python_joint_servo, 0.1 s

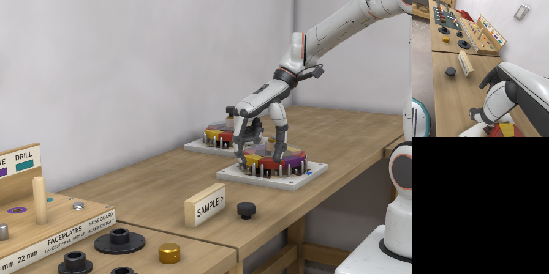R joints 29 -3 119 20 78 -113, 471 -61 100, -9 9 -99, 69 73 1, 43, tips 21 22 177, 21 111 178, 8 62 105, -14 57 94, -30 56 84. Torso joints 398. Base. Camera -227 1308 503, 52 -83 -22, -85 -53 -1
arm.servo_j([0.501, -0.050, 2.082, 0.347, 1.364, -1.980])
arm.gripper.move(0.043)
arm.move_thumb(0.021, 0.022, 0.177)
arm.move_index(0.021, 0.111, 0.178)
arm.move_middle(0.008, 0.062, 0.105)
arm.move_ring(-0.014, 0.057, 0.094)
arm.move_little(-0.030, 0.056, 0.084)
torso.move(0.398)
base.move(0.000, 0.000, 0.000)

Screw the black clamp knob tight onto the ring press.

arm.servo_j([0.375, -0.037, 2.094, 0.290, 1.446, -2.194])
arm.gripper.move(0.038)
arm.move_thumb(0.021, 0.024, 0.177)
arm.move_index(0.021, 0.106, 0.178)
